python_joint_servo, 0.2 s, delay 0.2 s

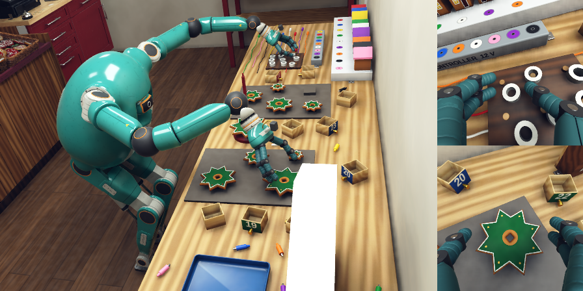R joints 99 63 -45 69 -133 80 -44, 764 -396 84, 58 -30 -75, -39 -92 6, 111, tips 0 -65 145, 12 64 147, -12 64 147. L joints 73 92 -45 67 -79 37 -114, 697 583 41, 77 -1 -64, -19 -96 -22, 40, tips 0 29 145, 12 -28 147, -12 -28 146. Torso joints 349. Base. Camera 920 -1399 866, -27 79 -56, 96 23 -14
right.servo_j([1.730, 1.096, -0.791, 1.200, -2.322, 1.404, -0.769])
right.gripper.move(0.111)
right.move_thumb(0.000, -0.065, 0.145)
right.move_index(0.012, 0.064, 0.147)
right.move_middle(-0.012, 0.064, 0.147)
left.servo_j([1.279, 1.602, -0.794, 1.171, -1.386, 0.645, -1.986])
left.gripper.move(0.040)
left.move_thumb(0.000, 0.029, 0.145)
left.move_index(0.012, -0.028, 0.147)
left.move_middle(-0.012, -0.028, 0.146)
torso.move(0.349)
base.move(0.000, 0.000, 0.000)

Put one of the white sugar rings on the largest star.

right.servo_j([1.730, 1.095, -0.791, 1.198, -2.322, 1.404, -0.769])
right.move_index(0.012, 0.064, 0.146)
right.move_middle(-0.012, 0.064, 0.146)
left.servo_j([1.258, 1.590, -0.796, 1.168, -1.383, 0.621, -1.991])
